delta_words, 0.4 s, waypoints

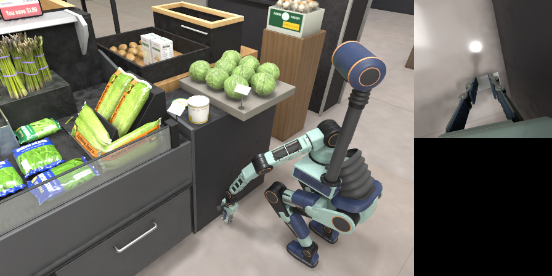R 138 1560 1241, -7 100 7, -67 -10 73, 31. Camera 1584, 0 58 81, 100 0 0

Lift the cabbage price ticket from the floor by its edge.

R left 5 down 2 away 6 tipaway 1 tipleft 1 close 1
